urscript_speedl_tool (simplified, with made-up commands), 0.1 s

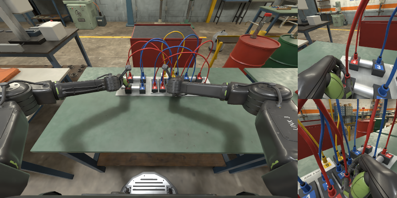R 138 473 548, -30 78 55, 82 -8 56, 3, tips 19 33 107, 19 57 108, 7 45 63, -10 43 55, -22 42 51. L -133 472 542, 42 83 37, 58 7 -81, 3, tips 20 -33 107, 18 -58 108, 6 -46 62, -10 -43 56, -22 -42 51. Base. Head 0 49. Camera 529, 0 75 66, 100 0 0

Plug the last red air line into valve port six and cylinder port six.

right: speedl(in_tool([0.025, -0.003, -0.023, 0.01, 0.01, -0.05]), a=5)
right: rq_move(255)
right: set_thumb([0.002, -0.014, 0.013])
right: set_index([-0.004, 0.015, 0.019])
right: set_middle([0.000, 0.000, 0.000])
right: set_ring([0.001, -0.011, 0.013])
right: set_little([0.000, 0.000, 0.000])
left: speedl(in_tool([0.016, 0.001, -0.005, 0.00, 0.00, 0.00]), a=5)
left: rq_move(255)
left: set_thumb([-0.016, 0.112, 0.107])
left: set_index([-0.027, -0.097, 0.093])
left: set_middle([0.000, 0.000, 0.000])
left: set_ring([0.000, 0.000, 0.000])
left: set_little([0.000, 0.000, 0.000])
set_base([0.000, 0.000, 0.00])
set_head([0.00, 0.00])
